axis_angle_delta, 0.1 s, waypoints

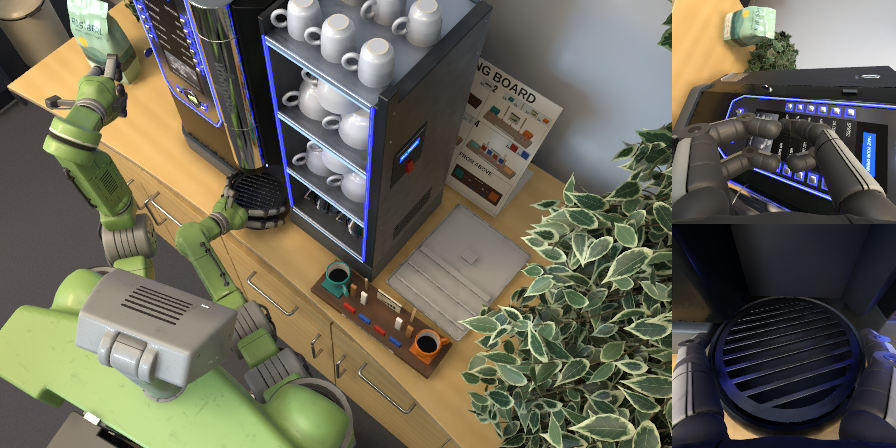R 580 276 39, 88 -10 -47, -12 -99 0, 126, tips 18 -87 140, 18 87 139, -18 96 133, -18 -87 139. L 486 480 520, 80 43 -41, 40 11 91, 0, tips 0 0 147, 18 -11 108, -18 -11 108, -18 11 108. Base. Camera -28 -318 1493, 39 23 -89, 47 -88 -2

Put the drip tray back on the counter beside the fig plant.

right position: 0.2 -0.2 -0.2; rotation: -0.14 0.35 -0.93 0.8; thumb: 0.0 1.4 0.7; index: 0.0 -0.1 -0.1; middle: 0.0 0.1 -0.1; ring: 0.0 0.0 0.0
left position: 0.2 0.0 0.0; rotation: -0.60 -0.13 -0.79 0.3; thumb: 0.0 0.1 0.1; index: 0.0 -0.1 0.1; middle: 0.0 0.0 0.0; ring: 0.0 0.0 0.0
base: 0.0 0.1 0.0
